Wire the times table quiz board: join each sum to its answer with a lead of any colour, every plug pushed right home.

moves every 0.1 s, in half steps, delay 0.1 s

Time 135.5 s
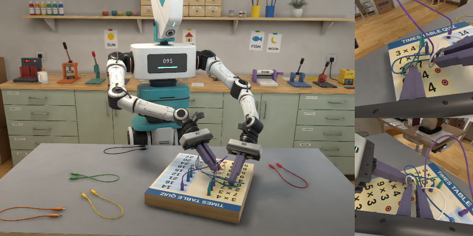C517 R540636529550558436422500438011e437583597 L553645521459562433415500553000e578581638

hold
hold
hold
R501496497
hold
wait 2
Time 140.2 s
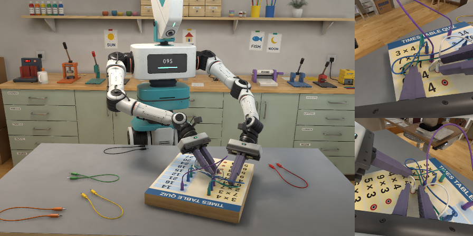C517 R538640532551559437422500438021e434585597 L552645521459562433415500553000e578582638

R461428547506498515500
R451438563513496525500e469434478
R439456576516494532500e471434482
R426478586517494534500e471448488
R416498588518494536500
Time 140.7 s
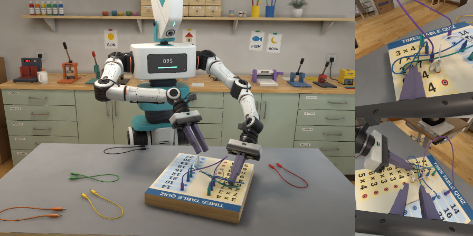C517 R526623548542571443425492435028e423572592 L553645521459562433415500553000e578581638

R406512580519492535500
R397518564519492535500
R386524543519492535500
R379528523521490534500
R376530510523490534500
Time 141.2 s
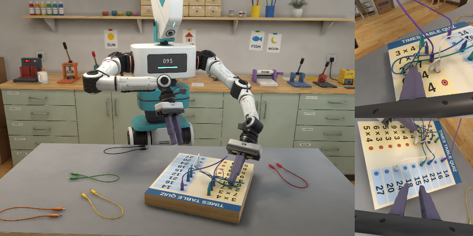C517 R499625567520589458434480428028e411564592 L552645521459562433415500553000e578581638

R374528500523492534500
R376528495523492534500e447482514
R377526492522490532500
R375526493522490532500
R375526493524490531500
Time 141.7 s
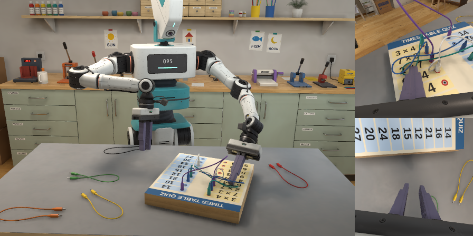C517 R465632567494598479448479417028e395561596 L552645521459562433415500553000e578582638

R377526492523490529500
R377526492523490529500
R375526493525490528500
R377526492525492528500
R377526492525492528500
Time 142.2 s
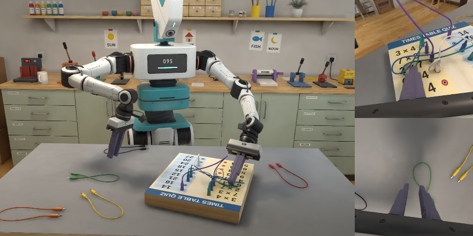C517 R430639566469595500461487409028e386561601 L552645521459562433415500553000e578582638

R379524491524490527500
R388522492519492520500e488500507
R404520493514496513500
R430514495508498509500
R458508498502498506500
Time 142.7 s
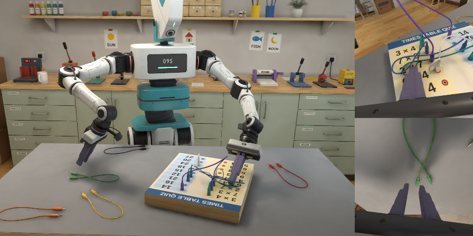C517 R396646564449585517469500405028e382563604 L552645521459562433415500553000e578581638

R482502499
hold
R501500497
hold
R502504499
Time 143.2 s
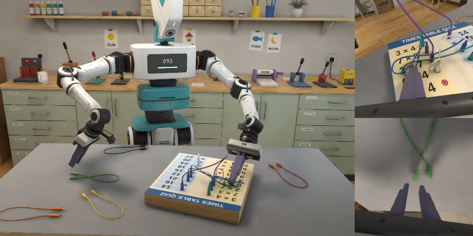C517 R393647564448584517469500405028e381563604 L552645521459562433415500553000e578581638

R502522499
R501542497
R500548496
R501542497
R500530500
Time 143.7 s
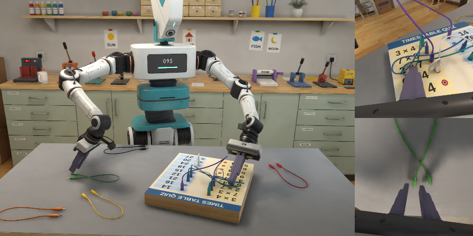C517 R393654563448584517469500405028e383566603 L552645521459562433415500553000e578581638

R500520500
R500510500
R500506500499498498473
hold
R500506500500500500500
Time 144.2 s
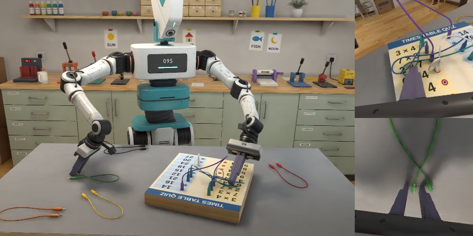C517 R393658563448584516470500405028e384568603 L553645521459562433415500553000e578581638

hold
hold
hold
hold
hold
R507490495498500496500
